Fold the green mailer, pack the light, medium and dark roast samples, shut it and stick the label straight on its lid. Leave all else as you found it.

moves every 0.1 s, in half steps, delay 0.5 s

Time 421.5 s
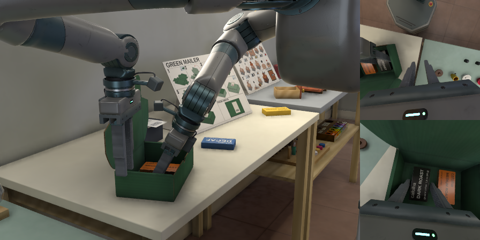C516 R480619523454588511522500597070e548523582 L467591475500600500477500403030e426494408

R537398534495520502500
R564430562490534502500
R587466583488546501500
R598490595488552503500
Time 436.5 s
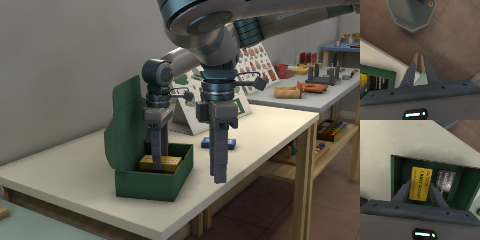C516 R484614543500600500477500403059e551522590 L519591465500600500515500401030e507494386

R504498502500500500511 L504498502500500500520
hold
hold
hold
R503490499 L494490504500508500500
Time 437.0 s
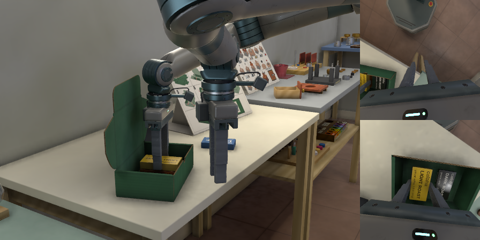C516 R484614544500600500477500403059e551522591 L519591465500600500515500401030e507494386

R503474499 L475472513501522503500
R502450501 L452452524503542503500
R504424502 L433436536505558504500
R505400504500498500500 L419428543505570504500
R507384510500492500500e495434531 L414428545505576504500e484448526
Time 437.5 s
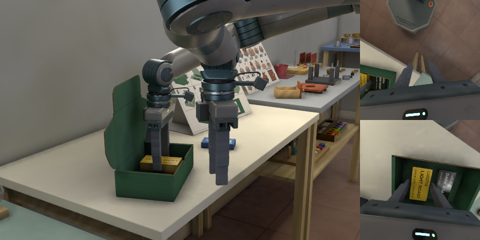C516 R484614544500600500477500403070e551522591 L519591465500600500515500401050e506494387

R512384521499478502500e503430543 L410432545504580506500
R520396542498460504500 L410438545504580506500
R528410559497444503500 L409444547506580507500
R529424568496434505500 L411450547506580507500
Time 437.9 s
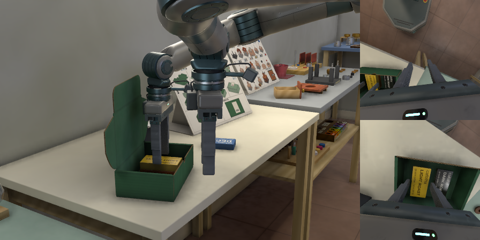C516 R484608544500600500477500403070e551518593 L512585468499600502495502400050e506489387

R524430568496428505500 L411458547506580507500
R516434566496426505500 L411466546506580507500
R509434563496428505500 L410474545504580506500e478496549
R499436561498428505500 L410480545504580506500e476498557
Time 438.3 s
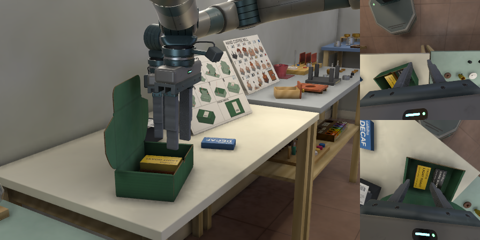C516 R485589547498600500488500401070e552507601 L496574475498600505451503413050e504481391

R489436559498428505500 L411488546506580507500e476502564
R477436556498426505500e509468515 L414494545506580507500e476514564
R466434551496426505500e496468500 L418498542506574507500e476522564
R453436547495428506500e488468488 L429504536505564504500e478524563
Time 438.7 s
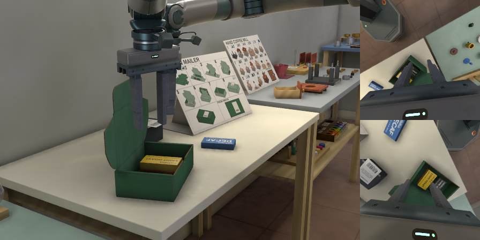C516 R489576558496600496529498404070e558500614 L480566483499600509416504445050e501478397

R444452543497428507500 L449506525503548503500e483522552
R438478540497430507500 L472504514503530503500e489514534
R447512531498440505500
R466544522498460504500 L499498502
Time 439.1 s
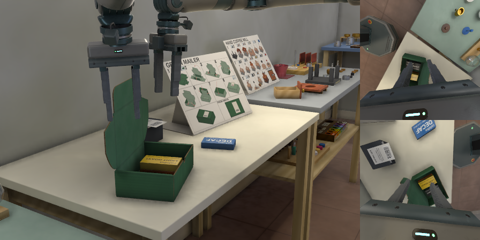C516 R488567567495600493562497422070e562494620 L466564490501599512401503484050e497478407

R484550510501478503500
R495536506
hold
hold
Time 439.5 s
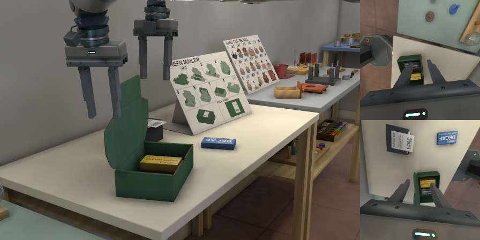C516 R478557576496599488592499460070e560490617 L454565496504599513402501521050e495481415

R504500500499500502500
R504498500
hold
hold
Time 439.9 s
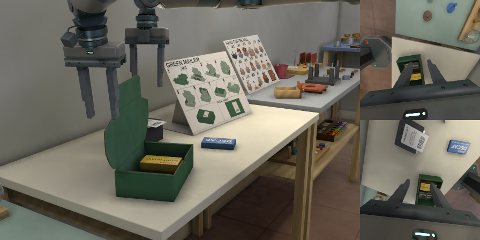C516 R473564579498599486597499477070e557494613 L453565496503599514403500523050e495481415

hold
L504498502
L505496504
hold
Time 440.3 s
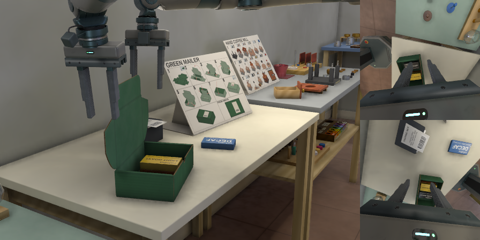C516 R473565579497599486597500478070e557495613 L453565496503599514403500523050e495481415

hold
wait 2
R503524497 L505524502
R503552493 L506552505
R505574489 L508574506497498501500
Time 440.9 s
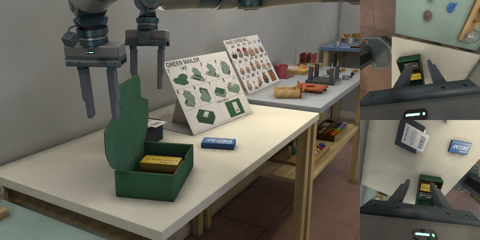C516 R473565579497599486597500477070e557495613 L454565497503599514403500523050e495481415

R503574488 L506572505
R503550493 L507550503
R504524495 L506524501
R505504498
hold
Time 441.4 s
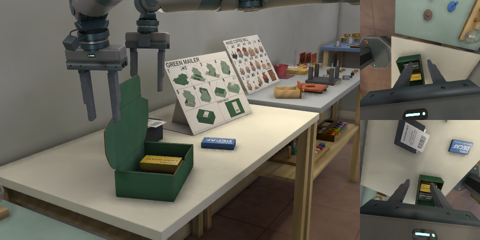C516 R473568579497599486597500477070e557497613 L454568497503599514403500523050e494483416

hold
hold
R502498501500500500460 L502498501500500500460
R504498502500500500460 L502498501500500500460
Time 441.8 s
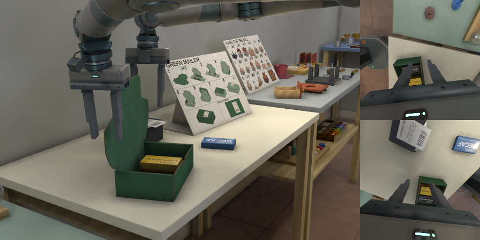C516 R473578577497599486597500477070e557503611 L455579498503599513403500522050e494488417

R504498502500500500460 L502498501500500500461
R504498502500500500470
hold
hold
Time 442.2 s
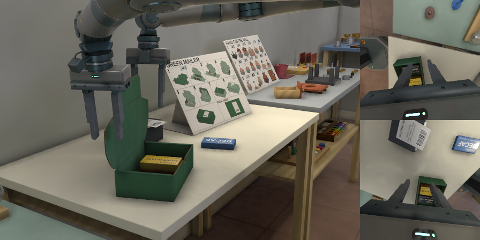C516 R473579577497599486597500477070e557503611 L455579498503599513402500522050e494488417

R507498499500508500500 L506498501500494500500e498496505
R512498497500520500500e502496505 L513498499503482499500
R520498496501538498500 L520498500503464499500
R526498492501552498500 L529498500503448499500
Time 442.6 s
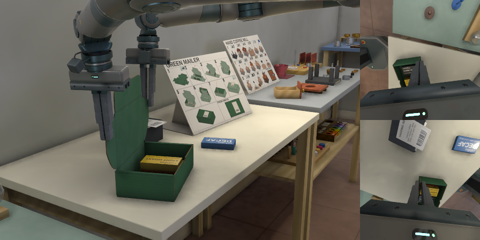C516 R473579577497599486597500477002e557503611 L455579498503599513402500522002e494488417

R530498487501566498500 L532498501503436499500
R532498482501574498500 L537498506503426499500
R532500477501580498500e505504509 L539498511501420498500e499490502
R530500472499584497500e504498506 L539498515501416498500e495488511
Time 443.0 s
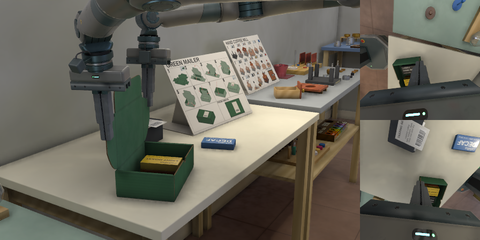C516 R473579577496599486597500475002e558503612 L455579498502599513402500520002e494488417

R527500468499586497500 L539498520503414499500e495488522
R525500463500588500500 L538498524502412501500e494496524
R524500462499586502500 L536500527503414503500e492498532
R522502462499584506500 L535502529506416507500
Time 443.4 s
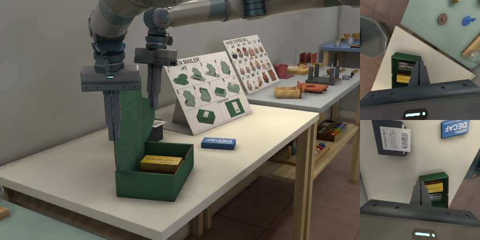C516 R478579575491599489581501441002e562502617 L460579498497599514401499484002e495486414

R520506461499578513500 L535506529508422512500
R521510463498570519500 L537508525510430518500
R526516468498558528500 L537516519513444525500
R534524474501542538500 L542524510517458536500
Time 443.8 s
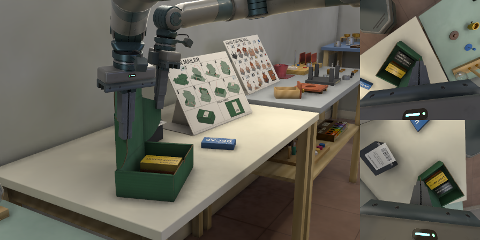C516 R482579570486599494542501409002e563502619 L466579500490599511422499437002e494484415

R539534481505526548500 L543532502516474547500
R543542487508512554500 L546540496516486553500e499572522
R542548490511506558500 L540546494516494558500e502590529
R538552493513502559500 L538552493515498559500e507608538
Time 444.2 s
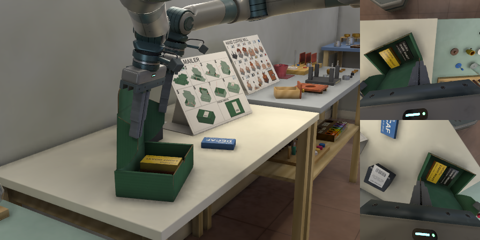C516 R485580563478598503496502400002e563504619 L471580505479598507459498409002e493484420

R532554492511500558500 L531552494515498559500e512618543
R528552497513498554500 L527550494512500556500e516616547
R521540496512498543500 L520540496509502544500e518592539
R514524498 L512522497506502527500
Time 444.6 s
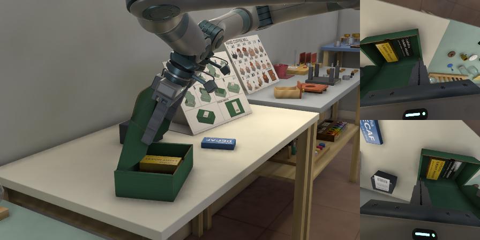C516 R491585559454588511477500403002e568512622 L478585506453588510477500403002e493493423

R507508499502500510500
hold
hold
hold
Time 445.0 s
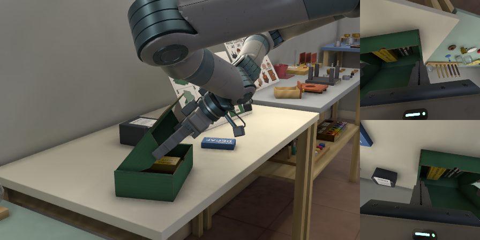C516 R496594558426565517477499403002e576529623 L484594505426565517478500402002e494512429

R503500499500500500512
hold
hold
hold
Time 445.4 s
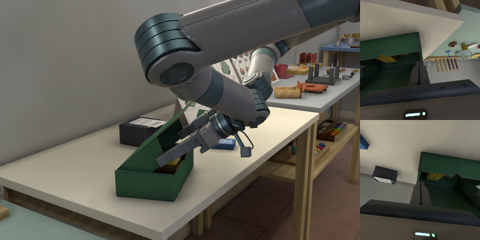C516 R498597558419556519477500403002e579535622 L485597504419556519477500403002e496518432

R504494500
R520484496
R539470491
R558452482499500497500e501486512
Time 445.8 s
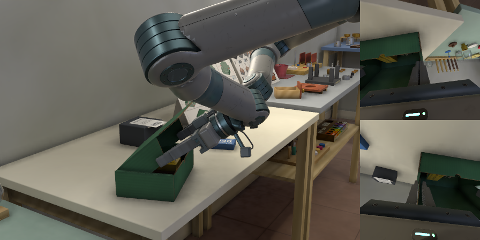C516 R498597558420556519477500403014e579535622 L485597504419556519477500403002e496518432

R565438477498500490500e491474509
R557422466495500476500e469452501
R542412460492500464500e451434491
R531404450490500454500e438418483
R524402447489500451500e433412474
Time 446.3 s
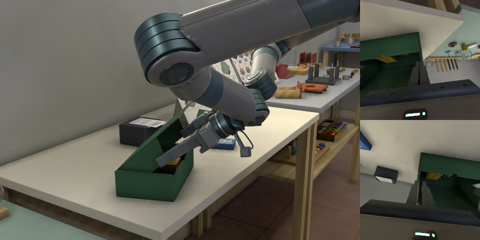C516 R500595557420556519477500403014e580535622 L485597504419556519477500403002e496518432

R505410441490500458500e432422461
R482426437493500471500e434438451
R464458449497500483500
R457490465
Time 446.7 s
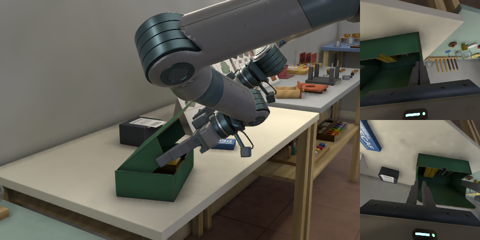C516 R510583552426565517477500403014e576529623 L485597504419556519477500403002e496518432

R465510484
R478516495
R496516498
R507518499
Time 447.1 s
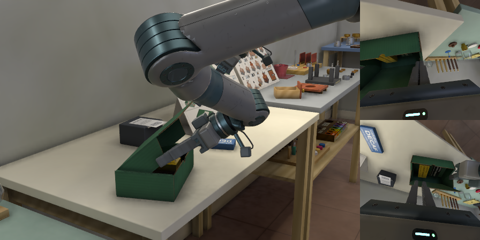C516 R510567542445583513477500403014e565516617 L485597504419556519477500403002e496518432

R515526496
R518534495
R518542495
R517544497
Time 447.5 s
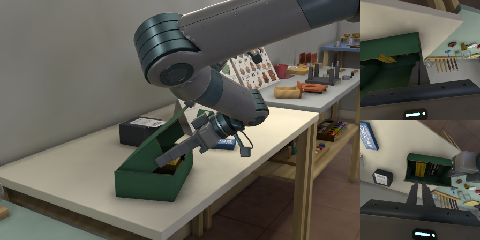C516 R504568539448584513477500403014e561514612 L485597504419556518477499403002e496518432

R512534499
R507520499
hold
hold
